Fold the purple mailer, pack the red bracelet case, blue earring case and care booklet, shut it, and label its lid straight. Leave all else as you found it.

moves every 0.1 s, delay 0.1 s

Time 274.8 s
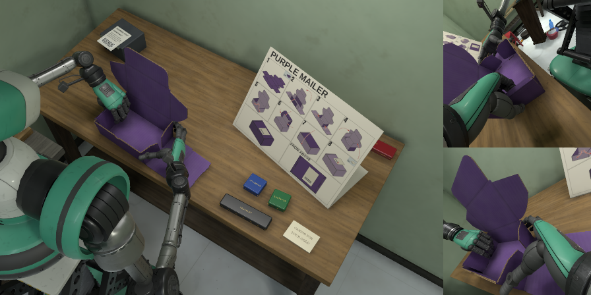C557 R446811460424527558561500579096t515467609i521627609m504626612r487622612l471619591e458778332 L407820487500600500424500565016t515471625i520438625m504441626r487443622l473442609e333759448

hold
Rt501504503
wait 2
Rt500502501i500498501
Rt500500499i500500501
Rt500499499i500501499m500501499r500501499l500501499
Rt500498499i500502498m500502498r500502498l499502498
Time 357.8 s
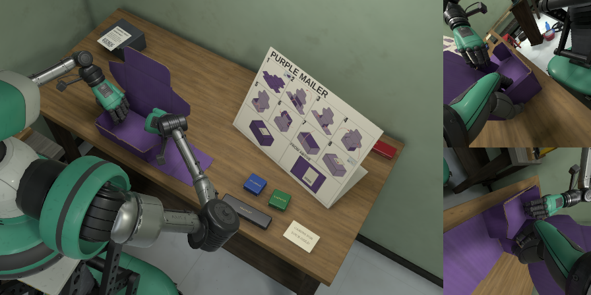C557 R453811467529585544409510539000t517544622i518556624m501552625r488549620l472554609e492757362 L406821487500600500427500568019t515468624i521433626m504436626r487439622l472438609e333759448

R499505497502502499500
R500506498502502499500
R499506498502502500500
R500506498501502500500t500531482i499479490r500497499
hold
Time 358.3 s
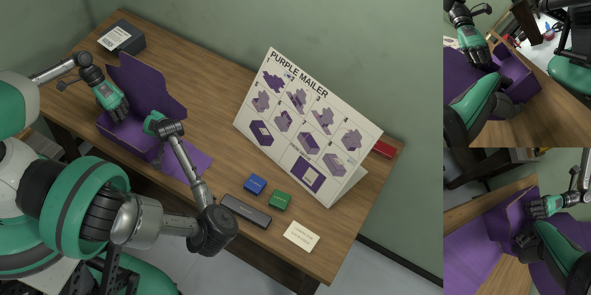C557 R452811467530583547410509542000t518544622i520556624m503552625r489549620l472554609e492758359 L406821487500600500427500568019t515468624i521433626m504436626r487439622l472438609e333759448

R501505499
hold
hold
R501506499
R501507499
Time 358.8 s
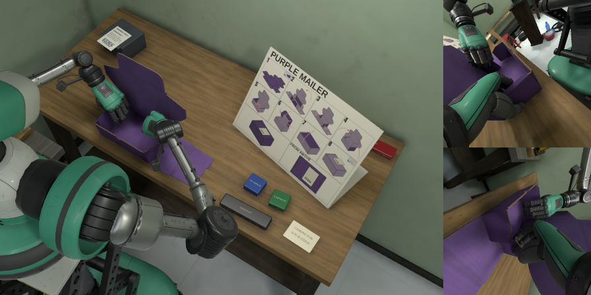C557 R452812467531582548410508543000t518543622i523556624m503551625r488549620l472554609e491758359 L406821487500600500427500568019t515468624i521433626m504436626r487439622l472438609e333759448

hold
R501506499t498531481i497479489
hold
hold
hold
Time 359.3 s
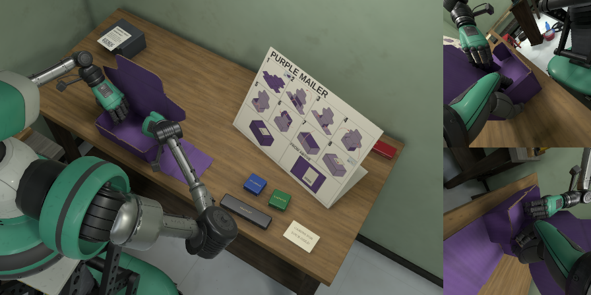C557 R451812466531582548410508543000t517544622i519556624m503552625r488548620l472554609e491758359 L406821486500600500427500568019t515468624i521433626m504436626r487439622l472438609e333759448

Rt498530482m502486491
Lt500498499
L500501501500501500500t501493498i500504499m501502499
L499501502t501488496i500507498m501504498r500502499
L500501502t501488497i500507498
Rt498529483m502485492 L500501502500501501500t500493498i500505498
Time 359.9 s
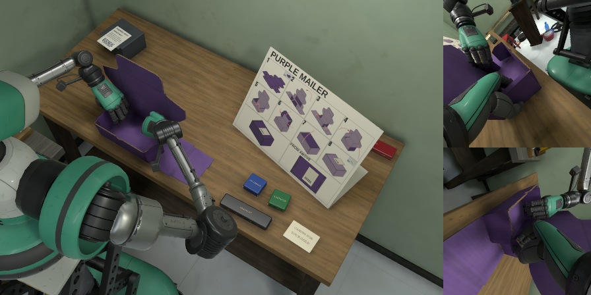C557 R451812466531582548410509543000t517544621i518557624m503552624r488548620l472554609e491758359 L405821487500600500427500569013t515464623i521434625m504437625r487440621l472438609e334759448

L500500502
L500501502500501500500m500503499
Rt497529483i501478489m500486492r500498499 L500501503i500506499
L499501503500501500500t501493498m500504499
Lt501492498i500507499
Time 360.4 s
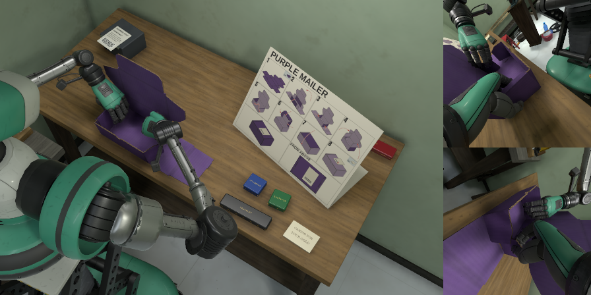C557 R452812467531582548410508543000t517544622i520556624m506552625r488548620l472554609e491758359 L405821488500600500428500570012t515463623i521434625m504437625r487440621l472438609e335759449

Lt501491497i500508498m500505499
hold
Lt501491497i500509497r501502500l500501500
Lm500505498
Li499508498
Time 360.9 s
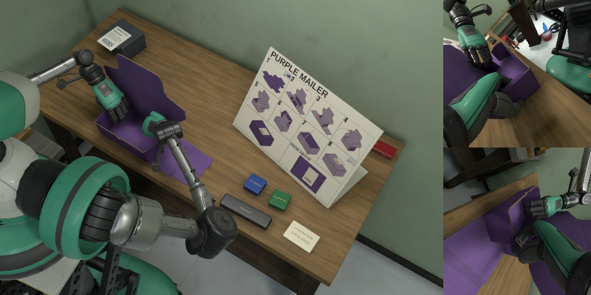C557 R452812467531582548410508543000t518544622i522556624m507552625r488548620l472554609e491758359 L405821488500600500429500570010t515462623i521435625m504438625r488440621l472438609e335758449

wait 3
Rt496516493i499489495m499493496r500499500
R501504499t500499500i500499500m500499500r500499500
Ri500501500m500501500r500501500l500501500
R502503500
R501502500t500501500i500501500m500501500r500501500l500502500
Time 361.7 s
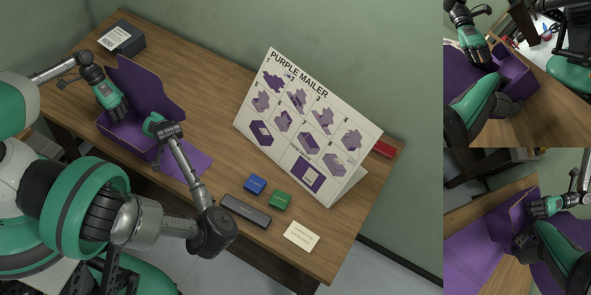C557 R452812466531583547410509543000t518541622i522557624m507553625r488549620l472554609e491758358 L405821488500600500429500570010t515462623i521436625m504438625r488441621l472439609e335758449

R501500500500500500500i500501500r500501500
R500499500t499493500i500508500m501509500r500506500l499508500
R500499500t498488501i500510501m500513500r500512500l500510500
Rt498488501i500507501m498510500r500512500
Rt498494501i500502501m498504500r500510501l501506500
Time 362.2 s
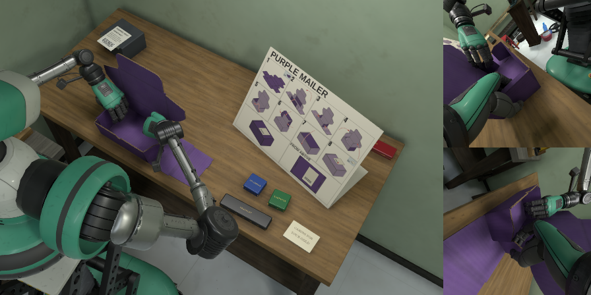C557 R452812466531583547410509543018t516532623i522566625m507564625r488559621l472563609e492758358 L405821488500600500429500570010t515462623i521436625m504438625r488441621l472439609e335758449

Rt499498501i499498500m498500500r500505501 Li500508498r500502499
hold
hold
R497491495t500498500i500502500m500501500r500502500l500502500
R494481490t500497500i500503500m500503500r500503500l500503500
R493477487t500497500i500503500r500503500l500504500
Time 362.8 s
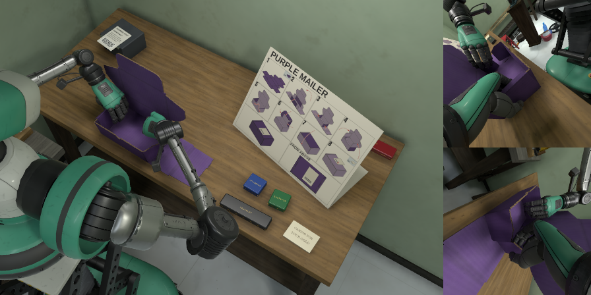C557 R452811465531583547410509543023t515528624i521565625m504566625r488566621l473568609e492758358 L405821488500600500429500570010t515462623i521436625m504439625r488441621l472439609e335758449

R493479487499501501500t500498500i500502500m500502500r500502500
R492484485496504504500t500498500i500502500m500502500r500502500l500502500
R490488482493508508500t500498500i500502500m500502500r500502500l500502500
R490492481491510510500t500498500
R490496482490510511500i500501500m500501500r500501500
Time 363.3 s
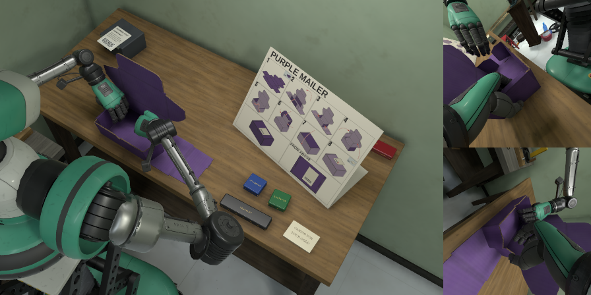C557 R447801457528587541413505548031t515524624i521570625m504570625r487570622l473572609e495755353 L405821488500600500429500570010t515462623i521436625m504439625r488441621l472439609e335758449

R492501485491510511500
R495507489493508509500
R499513496496504505500
R502518502t500501500i500501500r500499500l500499500
R503520505i500499500m500499500
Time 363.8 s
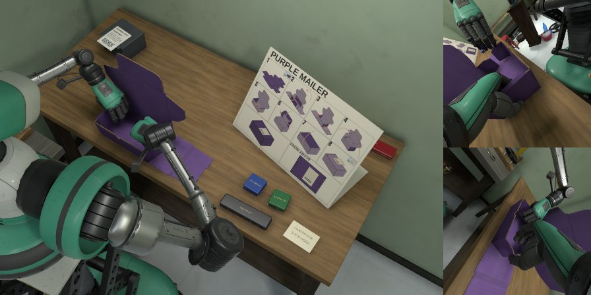C557 R444803450518595525420499560033t515523624i521571625m504571625r487571622l473573609e494756350 L405821488500600500429500570010t515462623i521436625m504439625r488441621l472439609e335758449

R503518505t500503500i500498500m500497500r500497500l500498500
R502511503t500505499i500499500m500499500l500497500
R500504501500499499500t501516497i500493499m500496499r500495500l500495500
Rt500503500i500496500m500496500
R499499501500499500500t500500501i500497500m500495500r500495500l500495500
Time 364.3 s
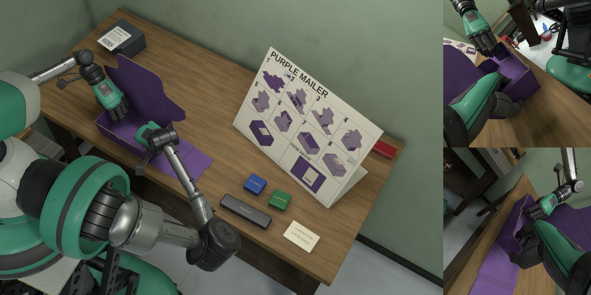C557 R445811451518595525420499560023t515530623i521568625m504568625r487568622l473569609e492758351 L405821488500600500429500570010t515462623i521436625m504439625r488441621l472439609e335758449

R500499501500498500500t499497502i500498501m500496501
Rt500502500i500499500m500499500r500496500l500496500
R500500500499498499500t502518494i500490497m500495498r500497500l500497500
R499500500t500504500i500496500m500495500r500496500l500495500
Rt499500501r500496500
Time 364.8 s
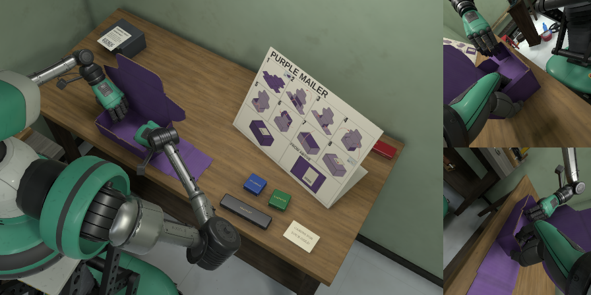C557 R445811452518595525418500558010t516536623i521561624m504562625r487561622l473563609e493758352 L405821488500600500429500570010t515462623i521436625m504439625r488441621l472439609e335758449

R499500500500499500500t499491503i500505502m500497501r500495500l500495500
R499499500500498500500t500494501i500504500m500495500r500495500l500495500
Rm500495500r500495500l500495500
Rm500495500r500496500l500496500
Rt501512497i500495499m500498499r500500499l500501500
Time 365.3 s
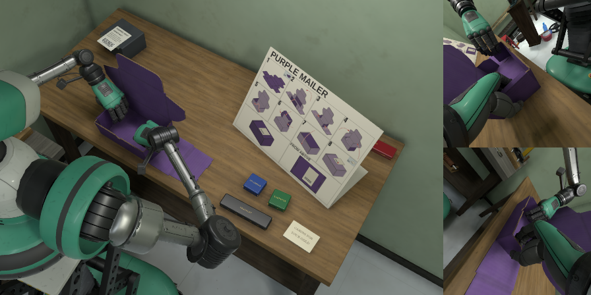C557 R444810452518595525417501556012t515532625i521563625m504555626r487554622l472555609e493758352 L405821488500600500429500570010t515462623i521436625m504439625r488441621l472439609e335758449

Rt503529489i500486496m500495496r500501500l500502500
R500500501t500504501i500497501m500498500r500499500l500499500
Rt499495502i500503501m499500500r500500501l500499500
Rt501512495i499495498m500494497
Rt504531483i499485493m501492495
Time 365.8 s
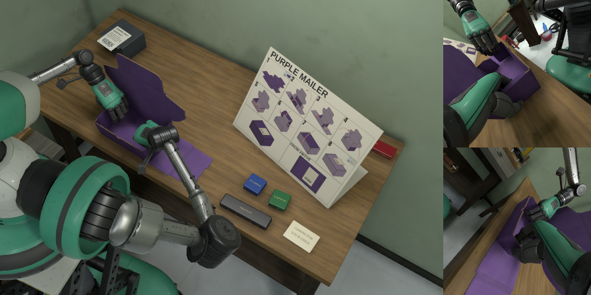C557 R444810452518595525417501556002t516539624i521559625m504553626r487552622l472554609e493758353 L405821488500600500429500570010t515462623i521436625m504439625r488441621l472439609e335758449

R500500500500499500500t506538476i499481491m501489494
Rt505535478
Ri501481491m501486493r500498500l500499500
hold
hold
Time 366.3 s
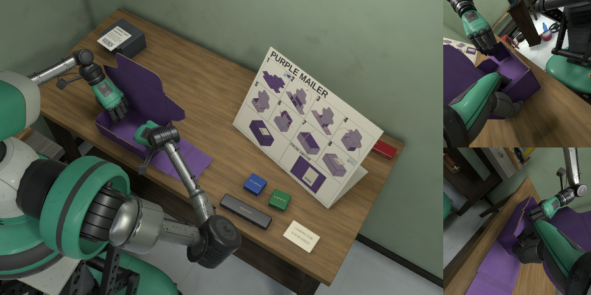C557 R445811452517595525416501555000t515544622i516556623m503553625r487553622l472554609e493758353 L405821488500600500429500570010t515463623i521437625m504439624r488442621l472439609e335758449

R499501502499499500500
R499502503498498500500
R500502503497498501500
R500503503497498501500
R501504503497498501500
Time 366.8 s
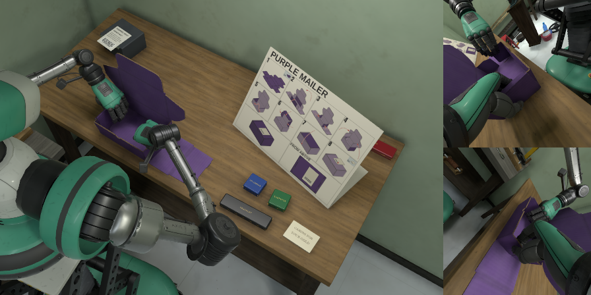C557 R444811452516596524415501553000t516543622i517556623m504553625r487551622l472553609e493758354 L405821488500600500429500570010t515463623i521437625m504439624r488442621l472439609e335758449

R501505504497498501500t504535478i503482492r500497498
R501507504497498501500
R502508504497498500500
R503509504496498500500
R503510505496498501500t505535477i503483492m501488494r501497498
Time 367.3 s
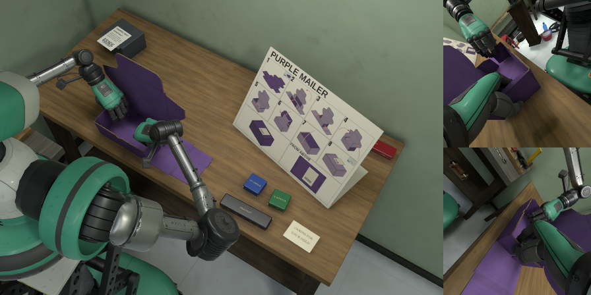C557 R444811453514597521412502548000t516543622i517555623m504553624r487551621l472553609e492758358 L405821488500600500429500570010t515463623i521437625m504439624r488442620l472439609e335758449

Lm500502500r500499500l500501500
Rr501495498
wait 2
Rt505536478r501497499
hold
Lt501491498i500506498r500499501
hold
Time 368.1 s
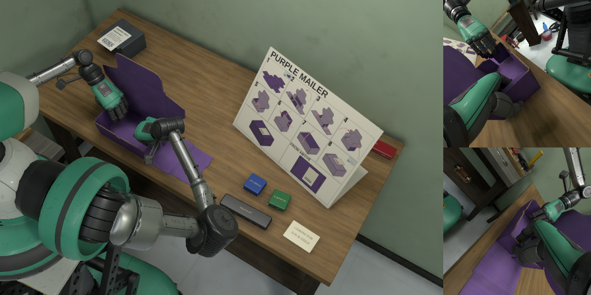C557 R444811454512597519411502546000t517543622i518554623m506553624r488550621l472553609e492758359 L405821488500600500428500570010t515463623i521437625m504440625r488441621l473440609e335758449

Li500505498
Lr500501500
hold
hold
L502501500t503481493i500511497m500505498r500502499
L502501499t505468484i499518493m500509496r500504499
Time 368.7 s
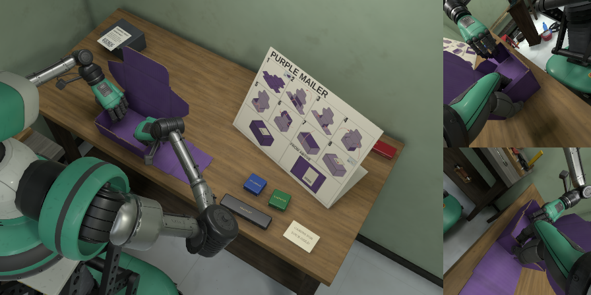C557 R444811454512597519411502546000t517543622i518554623m506553624r488550621l472553609e492758359 L405821488500600500428500570010t515463624i521437625m504440625r488441621l473440609e335758449

L503501498500499500500t504471486i499516494m500507496r500503499
L504500497t503481492i500510497m501503498r500501500
L505499496500499500500t501494498i501502499m501500500r500499500
L505499496t501501500i501499500m500499500r500498500
L505500496499499501500t501501500i500497500m499498501r500497500l500498500
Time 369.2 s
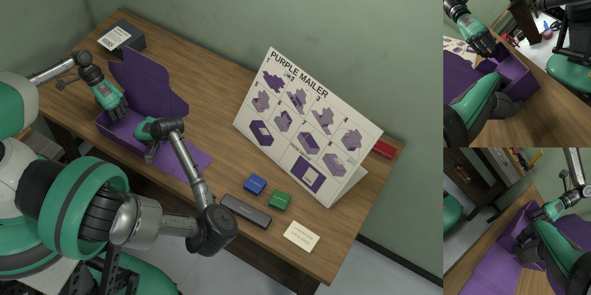C557 R443811454512597519411502546000t517543622i518554623m506552624r488550621l472553609e492758360 L405821488499600501427498569007t515463624i521440624m504442624r488444621l473440609e334759449

Lt501499500m500497501r500497500l500497500
L503500498500499500500t501499499i500497500m500497500r500497500l500497500
Lt500498499m500497500
L501500499
Lt500495499
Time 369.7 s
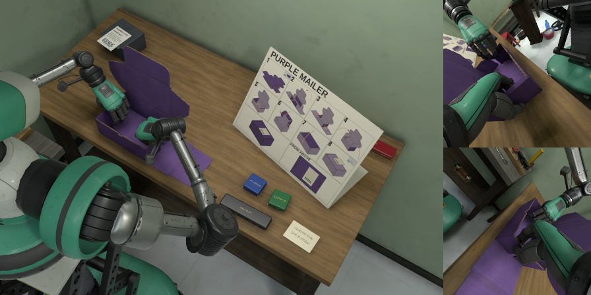C557 R444812455512598518411502546000t517543622i518555623m506553625r488550621l472553609e492758360 L406821487498600501426498567018t515470624i521435624m504437625r488439620l473436609e334759448

hold
Lt501493498m500501500
hold
Lt501492498
L501500500t501492498
Lt501498499i500499501r500499501
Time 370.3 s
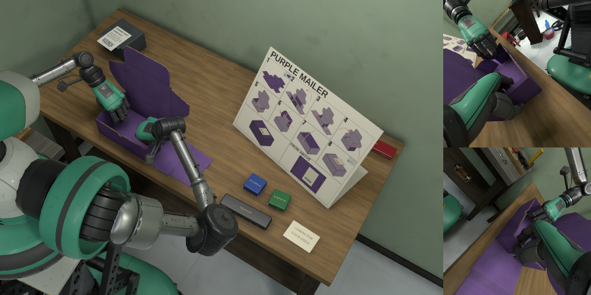C557 R444812455512598518411502546000t517543622i518554623m506553625r488550621l472553609e492758360 L406821487498600501426498567018t515469624i521435624m504437625r488439621l473436609e334759448

L501500500t501500500i500502501m500499500
L500500501r500501501l500502500
L499500501500500499500t500501500i500504500
Rt505535478m499487493r501497498 L499501502t501492498i500503499m500502500r500502500
L498501502t502476491i499511496m501506498
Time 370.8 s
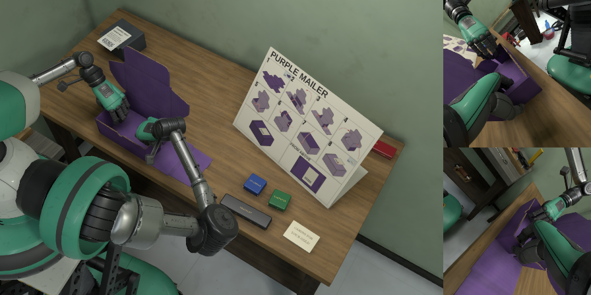C557 R444812455512598518411502546000t517543622i518555623m506553625r488550621l472553609e492758360 L406821487499600501426499567019t515470624i521436626m504436625r488439622l473438609e333759448

L498500502499500500500t505463482i499519492m501510496
Rr501495498 L499500501t505462480i499520491m501510496
L502500500499501499500i499519492m500508497r500502500l500502500
Li499520491
L502499499i499521491m500509496r500502500l500503500
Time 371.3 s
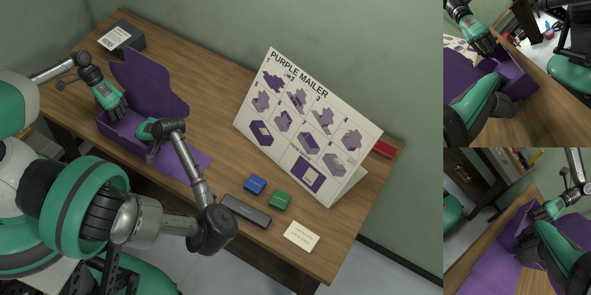C557 R444812455512598518411503546000t516543622i517555623m501552624r488550621l472553609e492758360 L404822488499600500426500567003t515460622i521441624m505442623r488441622l473439609e334759449

hold
Rm504487493r500497498
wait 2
R500504500t502519491i502491496m503493496r500498499
Rt500499500i500499500m500499500r501500500
R500503500i499501500m499501500r500501500l500501500
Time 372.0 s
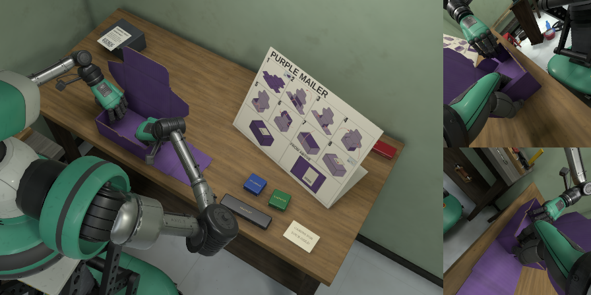C557 R444812455512598518411503546000t516542622i518555623m502552624r487550621l472553609e492758360 L405822488500600500426500567003t518461622i528442624m504444623r488443622l473442609e334759449

Ri499501500m499501500r500501500 Li492521490
Rt500501500i500501500m500501500r500502500l500502500
R501500499i500501500m500501500
Rt500493500i500509501m499509500r500505500l499509500
R500498500t500494500i501506501m500509500r500505500l501507500
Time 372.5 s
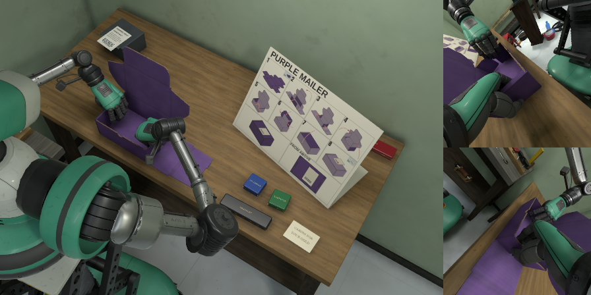C557 R444813454512598518411503546001t516539623i517557623m501555625r488552621l472556609e492758360 L405822488500600500426500567003t518460622i527441624m504444623r488443622l473442609e333759448

R499492499t500489501i502511501m501511500r499514501l500512500 Li493522489m501509495
R499484498t500494501i503506501m501504500r500505500l500507500 Lr500507497
R500478497499501501500t500491501i502510501m502507501r500511500l500509500
R501475496498504502500t500495501i502505501m502504501r500507500l500504500
R504479496497508506500t500493500i501506500m502506500r500509500l500506500
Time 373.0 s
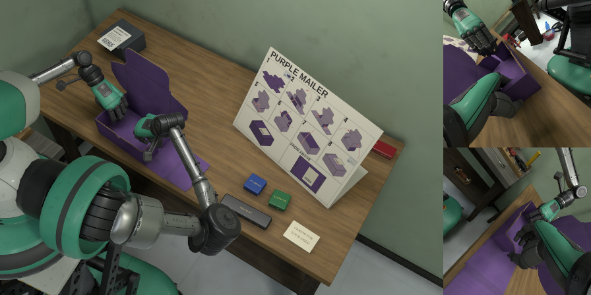C557 R444805453512598517412502548028t515527624i520572625m502568625r487566621l472571610e493756359 L405822488500600500426500568003t516460622i523442624m505442623r487444621l473442609e334759449

R508486497495512509500t500497500i501502500m501503500r500504500l500503500
R510492498494514510500t500495500i500503500m500505500r500505500l500505500
R510494499494514510500i500501500m500503500
R510495499494514510500t500495500i500502500m500504500r500504500l500504500 Lt503468482m500511495
R510495499494515510500i500501500
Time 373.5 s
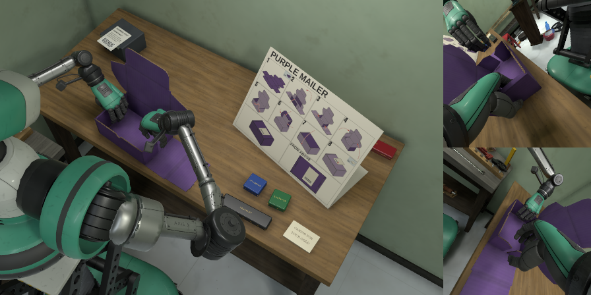C557 R448799452498600506425494566040t515520624i521576625m504574625r487575621l472577610e495754356 L405822488500600500427500568003t516460622i523442624m505443623r487444621l473442609e334759449

R510495499494515510500t500496500i500502500m500504500r500504500l500503500
R510496499494514511500
R510496498494514511500t500496500i500503500m500504500r500504500l500504500
R510495499494515510500m500502500r500502500l500502500
R510496498494515510500t500496500i500504500m500503500r500504500l500504500
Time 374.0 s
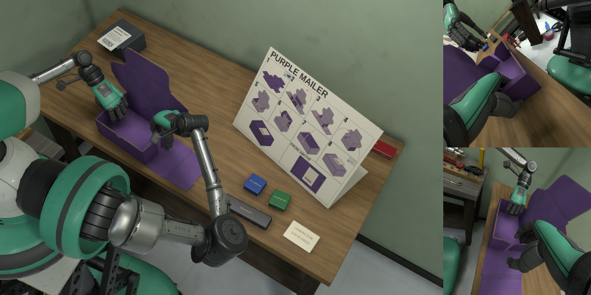C557 R453797451479598498448490585050t515514624i521579625m504580625r487580621l472582610e496753351 L405822488500600500427500568003t516460622i523442624m505443623r487444621l473442609e334759449

R510496498494514510500t500498500i500502500r500502500l500502500
R510496498495514510500t500496500i500504500m500504500r500504500l500504500 Lt502468483r502506498
R510496499495515510500t500498500i500502500m500502500r500502500l500501500
R510498499495514511500t500496500i500504500m500504500r500504500l501503500
R510498499495514511500t500498500i500502500m500502500r500502500
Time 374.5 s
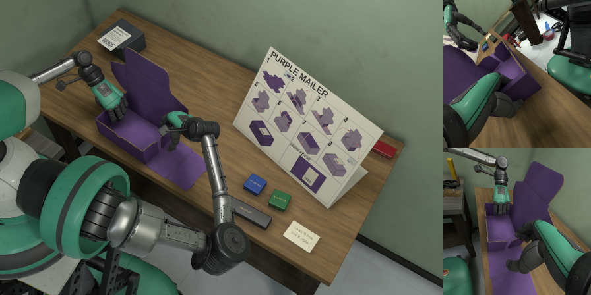C557 R457794450459591497475491596059t515510624i521584625m504584625r487584621l472586610e497752346 L405822488500600500427500568003t516460622i523442624m505443623r488444621l473442609e334759449

R510499499495514511500t500495500i500505500m500505500r500504500l501503499
R510500499496514511500t500498500i500502500m500502500r500501500l500501500
R510501500496514512500t500495500i500505500m500505500r500505500l499504499
R510502500496514512500t500498500i500502500m500502500r500502500l500502499
R510503500497514512500t500495500i500505500m500505500r500506500l500505498
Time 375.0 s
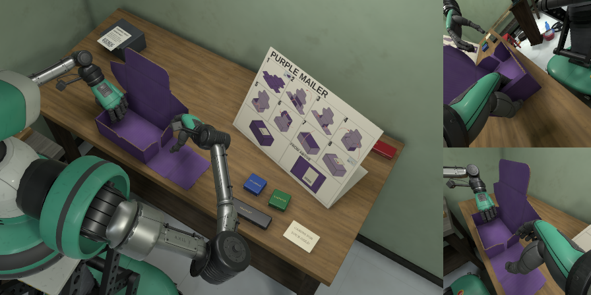C557 R462794450440580503502497600070t515505624i521590625m504590625r487590622l472592608e497751340 L405822488500600500427500568003t516460622i523442624m505443623r488444621l473442609e334759449

R509503500498513512500t500498500i500502500m500502500r500502500l500502499 Lm500511494
R509504501499513513500t500494500i500505500m500505500r501505500l499506497
R509506502499514513500t500498500i500502500m500502500r501502500l499503499
R509507502499514513500t500494500i500505500m501506500r500506500l499507497
R508507502499513513500t500498500i500502500m501502500r500502500l499505498
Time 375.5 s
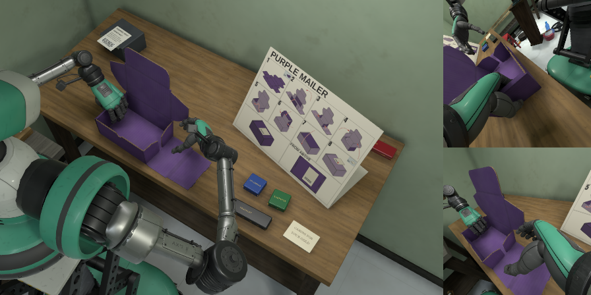C557 R467796451426564518527504596081t515499624i521595625m504595625r488595622l473594608e496752335 L405822488500600500427500568003t516460622i523441624m504443623r488444621l473442609e334759449

R508508502499513513500t500494500i500506500m500506500r500506500l500506497 Lt501469483m501512494
R509507502500513513500t500498500i500502500m500502500r500502500l500503498
R508508502500513513500t500495500i500505500m500506500r500506500l500505497
R508508502500514513500i500502500m500503500r500503500l499504498
R508508502500514513500t500495499i500505499m500506500r500505500l499506497
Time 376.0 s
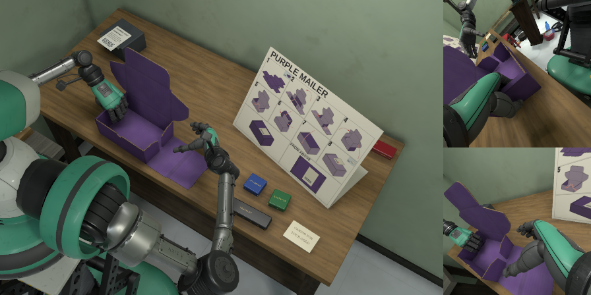C557 R471799453419545537547513587096t515492624i521602625m504602625r488603622l473598605e491757332 L405822488500600500426500568003t516460622i523442624m504443623r488445621l473442609e334759449

R507507502500513512500l499505497
R504505501500508507500
Rr500501500
R500499501500500500500
hold
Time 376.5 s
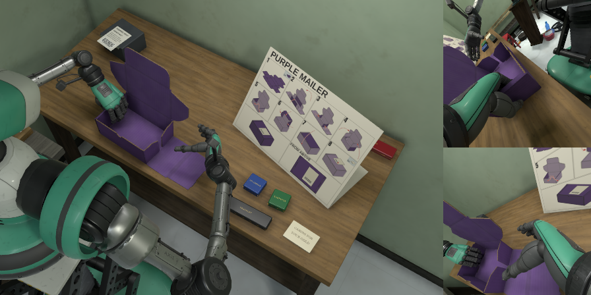C557 R474801454420534549557521580096t515488623i521605624m504607625r487607622l472601604e487760329 L405822488500600500426500568003t516460622i523442624m504443623r488445621l473442609e334759449

hold
Rt501497499i500505498m500501499
Rt500489495i500513493m500508495r500504497l499505497
Rt499482489i500518489m500512492r500508495l499511493
Rt500481487i500519485m500519487r500518488l499515489
Rt499487489m500513490r500519486l498519483 Li497521490m501512493r500506497
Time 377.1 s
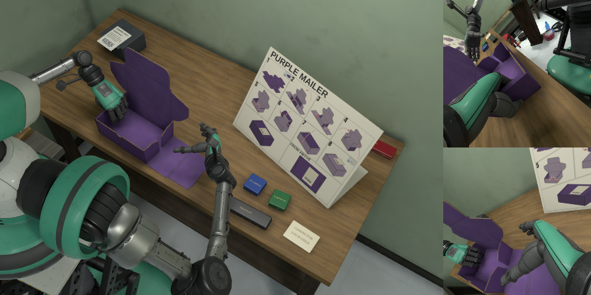C557 R474801454419534549557521580096t515477618i521615620m504614621r487611619l472605602e487760330 L405822488500600500426500568003t516460622i523442624m504443623r488445621l473442609e334759449

Rt501494493i500507491m500511491r500513490l498513488
Rt500497496r500506494
Rl499504495
R499500500500500501500t500502502i500498502m500498502r500499501l500501499
R491503502502502503500t500505504m500498501
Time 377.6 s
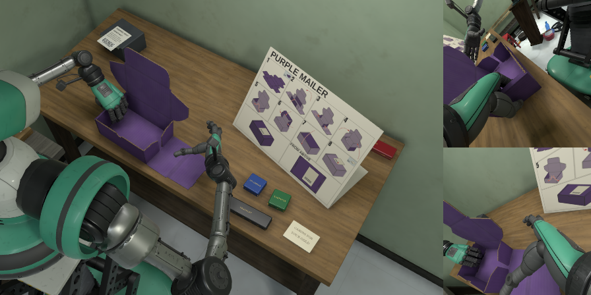C557 R474801454419534549557521580096t515464606i521630607m504631608r487630605l470624585e487760330 L405822488500600500426500568003t516460622i523442624m506443623r488445621l473442609e334759449

R482506505505503506500t500502502m500498502l501499502
R477508507506503507500t500502502m500499500r500497503l501497503
R477508507506503507500t500508505i500495503m500497502r500494505l501496505
R477508507506504507500t500500501i500498502m500498502r500498502l500499501
R477508507506504507500t500502503i500496504m500496504r500496503l501497503 Lt500470484i496522490m499511494r501506497
